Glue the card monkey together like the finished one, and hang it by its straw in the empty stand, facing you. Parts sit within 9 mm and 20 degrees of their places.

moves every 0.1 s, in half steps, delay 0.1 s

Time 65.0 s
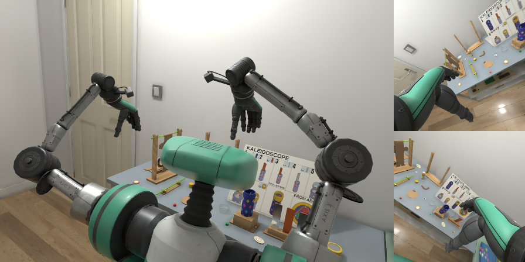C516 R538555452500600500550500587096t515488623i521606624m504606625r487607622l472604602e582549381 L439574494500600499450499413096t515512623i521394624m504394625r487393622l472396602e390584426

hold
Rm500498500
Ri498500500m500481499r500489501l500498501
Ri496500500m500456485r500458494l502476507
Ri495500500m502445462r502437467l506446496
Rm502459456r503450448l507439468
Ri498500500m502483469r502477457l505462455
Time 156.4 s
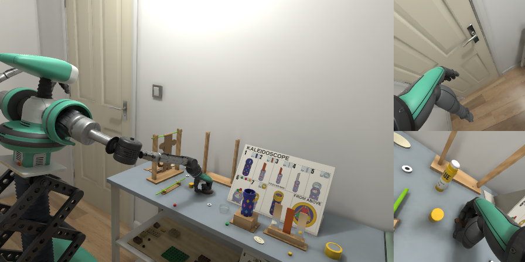C516 R519671558500600499580500560002t518534606i518558607m506543571r490540563l479539557e439593493 L279574683500600499442499418096t515512623i521394624m504394625r487393622l472396602e214563607

Rm500500497r500500497l500500498
Rm500500497r500500497l500501498
hold
R500500498m500501498r500501498
R500496498m500501498l500501499
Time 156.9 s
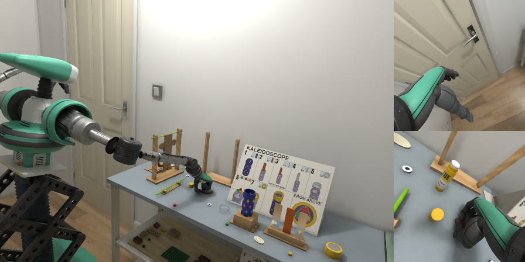C516 R519671558500600499580500560002t518534606i518558608m506544567r490540560l479540554e439593493 L279574683500600499442499418096t515512623i521394624m504394625r487393622l472396602e214563607

R500492500
R500490502i501496498r499501499
R500486502
R500484502
R499482504
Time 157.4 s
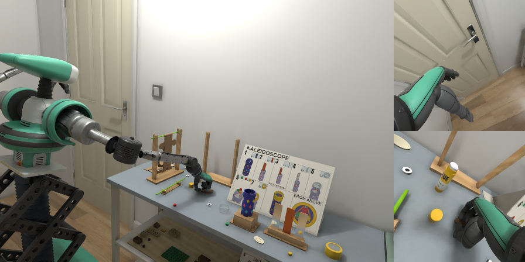C516 R519669558500600499580500560002t517534606i519558608m506545565r490541558l479541553e439592492 L279574683500600499442499418096t515512623i521394624m504394625r487393622l472396602e214563607

R498476513
R497456535498498502500
R493436558499496504500
R492424575499494504500
R491424579497494505500
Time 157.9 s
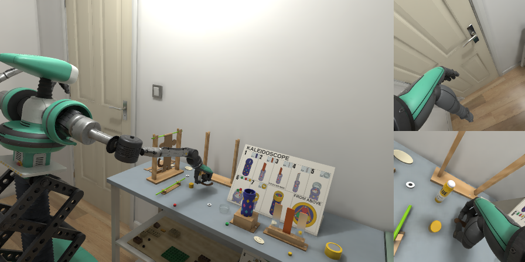C516 R518657567498600499579502562002t517534606i519558608m506545565r490541558l479541553e440592496 L279574682500600499442499418096t515512623i521394624m504394625r487393622l472396602e214563607

R492430575496494503500
R492442565498496502500
R494472544
R497500525500498502500
hold
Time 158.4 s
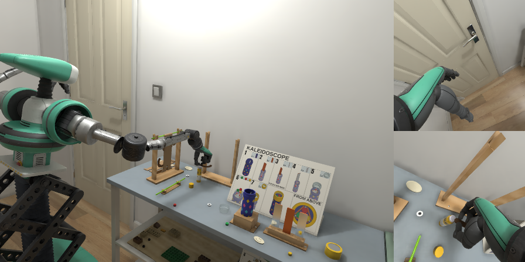C516 R516644584496600497576505565002t517534606i519558608m506545565r490541558l479541553e442594507 L279574683500600499442499418096t515512623i521394624m504394625r487393622l472396602e214563607

R500504502500500500500t501503500i501495498r500501500
hold
hold
hold
hold
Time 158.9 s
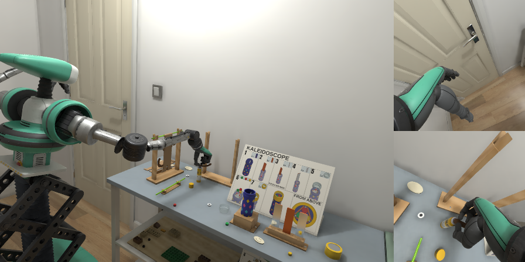C516 R516645584496600497576505565002t518533607i519556608m506545565r490542558l479541553e442595507 L279574683500600499442499418096t515512623i521394624m504394625r487393622l472396602e214563607

R500500500
R500502502
R501504504
R501506504t501505497i500498498
R502506500
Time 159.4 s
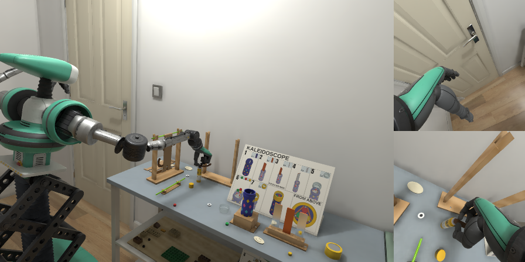C516 R516646585496600497576505565002t518533608i519556608m506545565r490542558l479541553e442595508 L279574683500600499442499418096t515512623i521394624m504394625r487393622l472396602e214563607

R502506498
R500504500
hold
R500502500
R500502498
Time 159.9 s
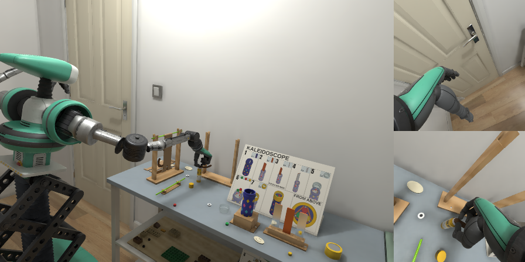C516 R516647585496600497576505565002t519534607i519557607m506545565r490542558l479541553e442595508 L279574683500600499442499418096t515512623i521394624m504394625r487393622l472396602e214563607

R500502500
R500502500
R500504500
hold
R500500500t499503498i500496499
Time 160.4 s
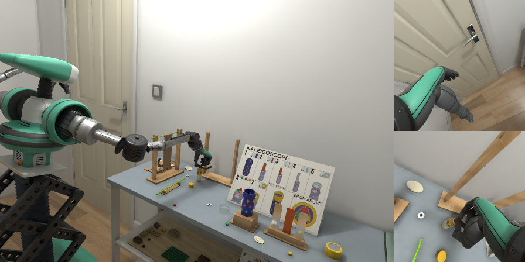C516 R516648585496600497576505565002t519534607i519558607m506545565r490542558l479541553e442596508 L279574683500600499442499418096t515512623i521394624m504394625r487393622l472396602e214563607

hold
hold
hold
hold
hold
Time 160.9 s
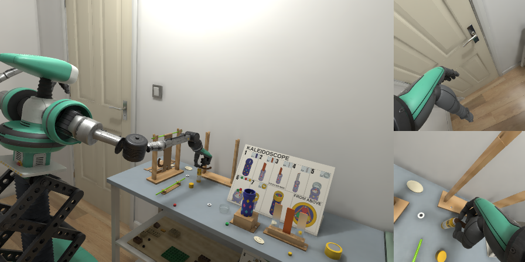C516 R516648585496600497576505565002t518534606i518557608m506544565r490542558l479541553e442596508 L279574683500600499442499418096t515512623i521394624m504394625r487393622l472396602e214563607

hold
R498500500
hold
R498500498
hold
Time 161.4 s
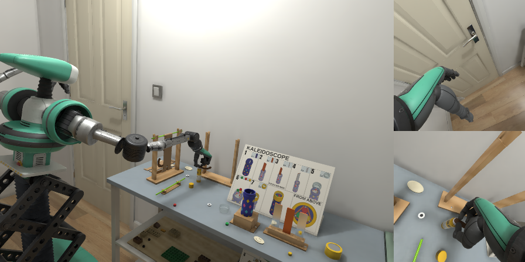C516 R516648585496600497576505565002t518534606i518557608m506544565r490542558l479541553e442596508 L279574683500600499442499418096t515512623i521394624m504394625r487393622l472396602e214563607

hold
hold
R500496500
R500490500500498498500
R495490505
R492496510500500500500
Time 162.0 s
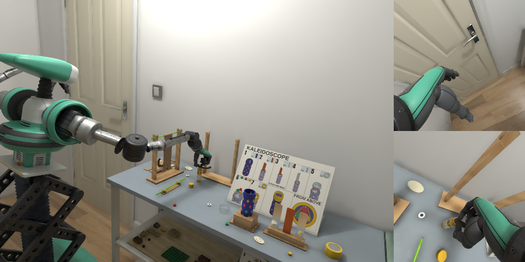C516 R516647585497600497575505566002t518534606i518557608m506544565r490542558l479541553e442595507 L279574683500600499442499418096t515512623i521394624m504394625r487393622l472396602e214563607

R494506509
R499510504
hold
hold
hold
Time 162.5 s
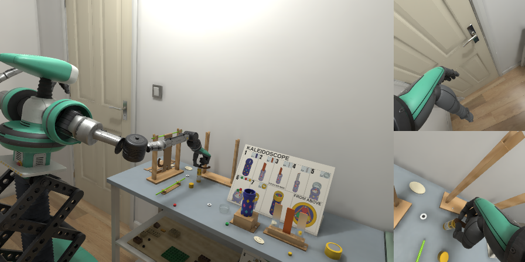C516 R515648586496600497576505565002t518534606i518557608m506544565r490542558l479541553e442596508 L279574683500600499442499418096t515512623i521394624m504394625r487393622l472396602e214563607

hold
Re495522505
R498500500e492538512
Re488542514
R500500500e487540519
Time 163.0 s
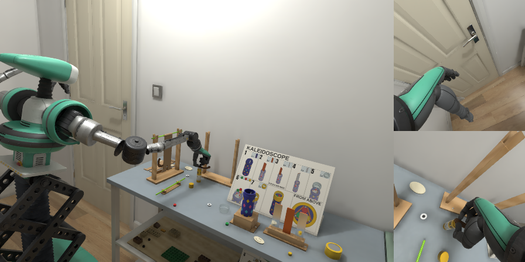C516 R515648586496600497576505565002t518534606i518557608m506544565r490542558l479541553e441600509 L279574683500600499442499418096t515512623i521394624m504394625r487393622l472396602e214563607

Re486542523
R500500500e485544527
Re484542532
R502498500e480540534
Re479538539
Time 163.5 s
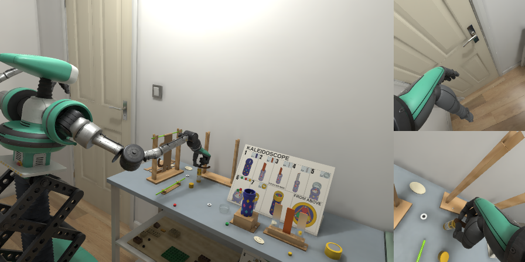C516 R514648586496600497576505565002t518534606i518557608m506544565r490542558l479541553e436613517 L279574683500600499442499418096t515512623i521394624m504394625r487393622l472396602e214563607

Re478536543
Re478532547
Re480524543
R500500500
hold
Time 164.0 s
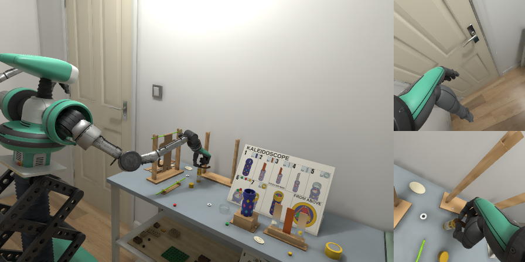C516 R515648586495600497576505565002t518534606i518557608m506544565r490542558l479541553e432619526 L279574683500600499442499418096t515512623i521394624m504394625r487393622l472396602e214563607

hold
hold
hold
R500496500
R500494500
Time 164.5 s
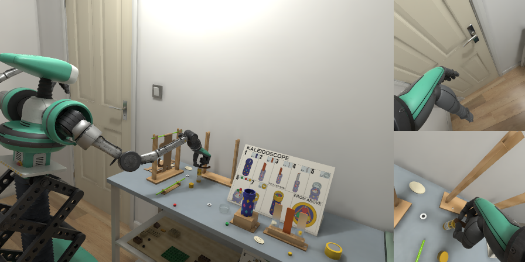C516 R515648586496600497576506565002t518534606i518557608m506544565r490542558l479541553e432620527 L279574683500600499442499418096t515512623i521394624m504394625r487393622l472396602e214563607

R500490500
R500490500
R500488500
R500486500
R500478500
